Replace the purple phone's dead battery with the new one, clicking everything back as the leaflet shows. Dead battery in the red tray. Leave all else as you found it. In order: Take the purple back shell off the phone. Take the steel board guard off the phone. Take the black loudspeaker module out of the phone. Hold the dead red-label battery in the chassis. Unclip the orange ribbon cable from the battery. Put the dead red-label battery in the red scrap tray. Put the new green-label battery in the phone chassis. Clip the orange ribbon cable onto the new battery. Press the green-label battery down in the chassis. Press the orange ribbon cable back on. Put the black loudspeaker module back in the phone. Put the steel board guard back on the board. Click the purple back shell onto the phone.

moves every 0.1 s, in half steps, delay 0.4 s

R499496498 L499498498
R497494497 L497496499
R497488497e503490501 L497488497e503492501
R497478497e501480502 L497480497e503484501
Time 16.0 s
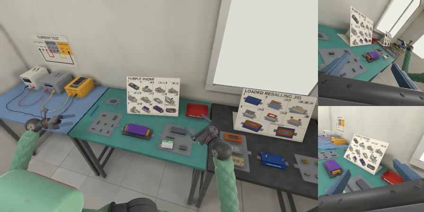C542 R544670400456507590581459542110e579767277 L355684424594512533535468412110e263759320

R499470498e501470502 L499470496e503474501
R499464498e500464500 L499464498e503468501
R499454498e503456501 L497456499e503460503
R497446497e506450505 L497448499e502454506
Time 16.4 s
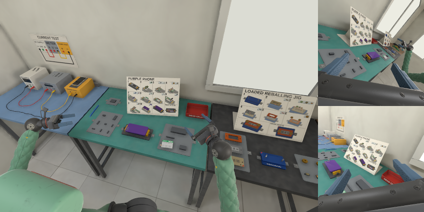C542 R543667400456507590581459542110e579765277 L355682424594513533535468412110e263757320

R497442497e511446507 L499442496e500452508
R499446496e508450506 L499446498e500454506
R499456498e503456503 L497456499e503460503
R497456499e501458502 L497458499e503462501
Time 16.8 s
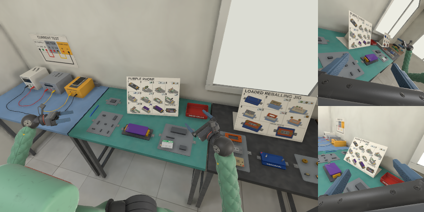C542 R543659400456507590581459542110e579756277 L355673424594513533535467412110e263749321

R497454497e501454502 L497454497e503458501
R499454496e501456502 L499456496e503460501
R499454496e503454503 L499454496e503460503
R497454499e503454503 L499456498e503458503
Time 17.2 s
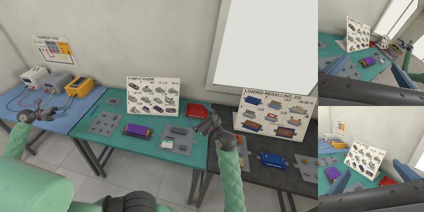C542 R543648400456507590581459542110e580746278 L355662424594513533535467412110e263739321

R497456499e503456501 L497458499e503460503
R499454496e503456501 L497456499e503460503
R499456496e501458502 L497456497e503460501
R497456497e501456502 L499456496e503460501
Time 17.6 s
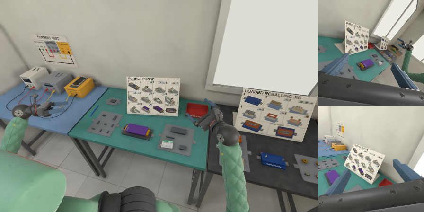C542 R543639400456507590581459542110e580737278 L355653424594513533535468412110e263730321

R497454497e503454503 L499454496e503458503
R499452498e505452503 L497452499e504458505
R499456498e503456501 L497458499e503460503
R497456497e501458502 L499458496e503462501
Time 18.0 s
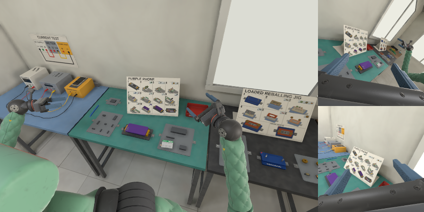C542 R543630400456507590581459542110e580728278 L355644424594513533535467412110e263721321

R497452497e503454503 L499454496e503458503
R499454496e503454501 L497454497e503458503
R499456496e503456501 L497456497e503460503
R497456497e503458503 L497458497e503460503
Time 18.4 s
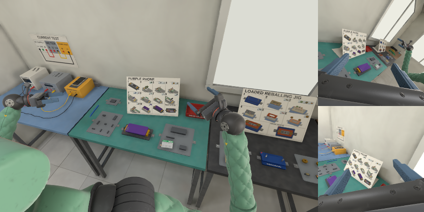C542 R544621400456507590581459542110e580719278 L355635424594513533535467412110e263711321

R497454499e504456505 L497456499e504460505
R497456499e501456504 L497458499e503460503
R499458496e500458500 L499460496e503462503
R499460496e499458498 L499460496e504462501
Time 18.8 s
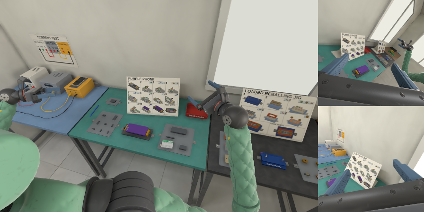C542 R544612400456507590581459542110e580709278 L355626424594513533535468412110e263702321

R499466496e494464495 L499466496e506466498
R497476497e497474499 L497478497e504476499
R497486497e503484501 L497488499e503490503
L497494499
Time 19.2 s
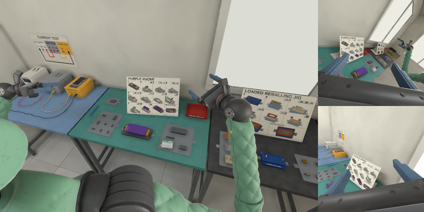C542 R544603400456507590581459542110e579701277 L355617424594513533535468412110e263694321

hold
hold
hold
hold
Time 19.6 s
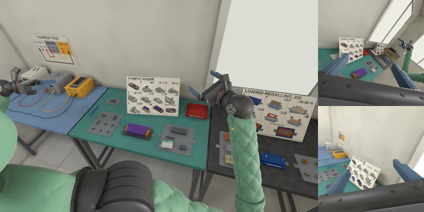C542 R544601400456507590581459542110e578698276 L355615424594513533535467412110e263690320

B500496493
B499488479
B497479464
B495472451
B494466441
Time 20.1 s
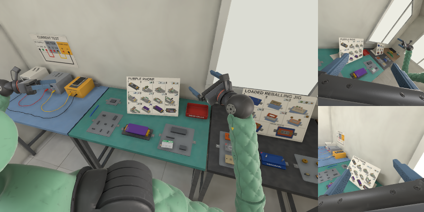C542 R544600399457507590581459542110e579698275 L355615424594513533535468412110e264690321

B494461432
B494460430
B493461430
B494463435
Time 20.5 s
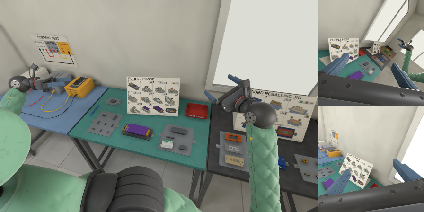C542 R570600383468507594585459532110e591698252 L385615430597512521524467409110e286690342

B495468444
B496475456
B498483470
hold
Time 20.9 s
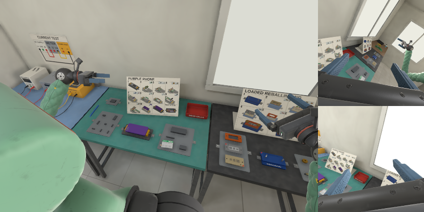C542 R610601348488507599590459514110e604698216 L439615432599513501505467406110e322690365

hold
hold
hold
hold
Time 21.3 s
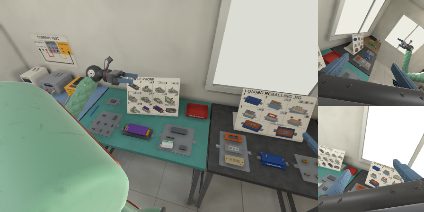C542 R628601326499507600591459504110e607697200 L468614428599513490495468406110e339690373

R503500494 L503496494 B500500500 E502501
E517505
E546514
E581525
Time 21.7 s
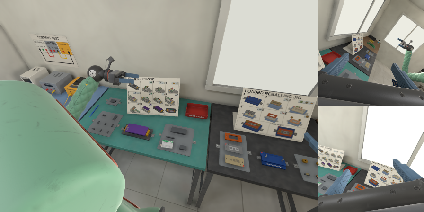C542 R627600326499507600591459504110e607698200 L467615429599512490494467406110e340690374

E611535
E630541
E635542
E624538
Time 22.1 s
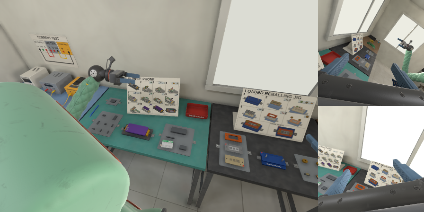C542 R627601326499507600591459504110e607698200 L467615428599513490494468406110e340690373

E598530
E562519
hold
hold
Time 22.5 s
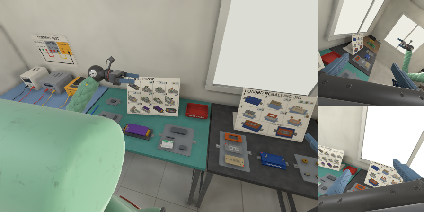C542 R627600326499507600591459504110e607698200 L467615428599513490495467406110e340690373

hold
hold
hold
hold
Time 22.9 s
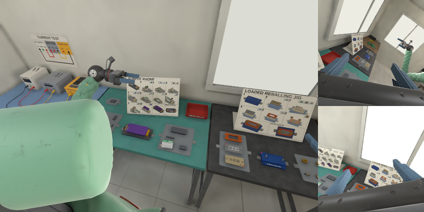C542 R627600326499507600591459504110e607698200 L467615428599513490495468406110e339690373

R498502510
R500510524
R501518541
R498528555
R495538572
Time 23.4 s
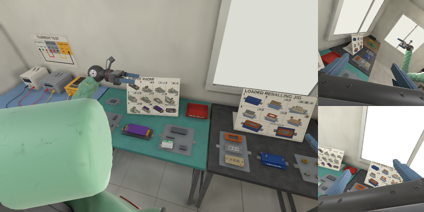C542 R627601327499507600591459504110e607698200 L467615428599513490495468406110e339690373

R489546583
R480550590
R469552590498498500500
R458552588496496499500
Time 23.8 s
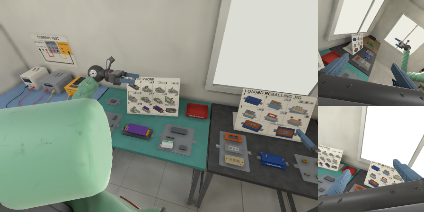C542 R628607339499507600591459504110e609697203 L467615428599513490495467406110e340690373

R447554582496496497500
R437552578494496497500
R432550573494496499500e513504553
R426548570492494499500e510508557
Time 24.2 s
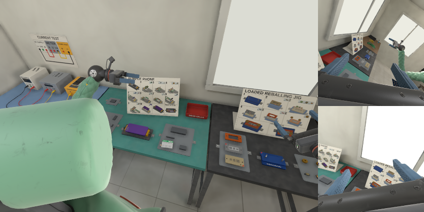C542 R622619359497508600591459506110e612698210 L467615428599513490495467406110e339690373

R421548567492492499500e505514564
R418546562492492499500
R412546557490492498500
R409544555491490496500
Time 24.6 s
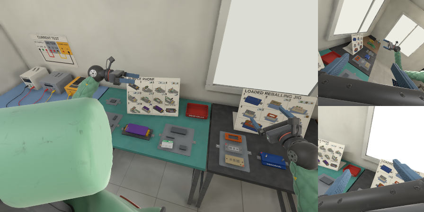C542 R608631376494513599590458511110e613700221 L467615428599513490495467406110e339690373

R406542550491490496500
R402540545488490498500
R401538541486488497500
R400538535486488497500
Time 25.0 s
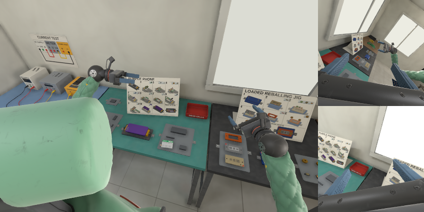C542 R590642389488519597588457519110e612704234 L467615428599513490494467406110e339690373

R395540532486486497500
R392538525487486496500
R392534521485486495500
R390534515482484497500
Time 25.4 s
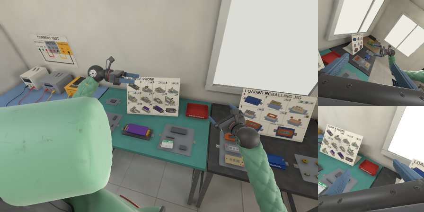C542 R569651399481528594586458530110e608709249 L467615428599513490494467406110e339690373

R391534507482482497500
R391534498481482494500
R389532494481482494500
R388534488479480494500
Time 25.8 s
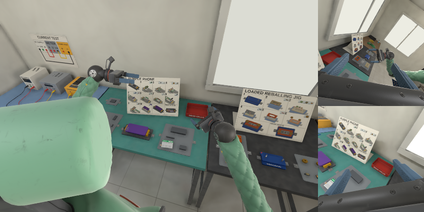C542 R546659405473539588581460543110e602713264 L467615428599512490494467406110e339690373

R391536486476478496500
R396540493474478495500
R397544506475476493500e456500584
R403548521475476493500e449498588
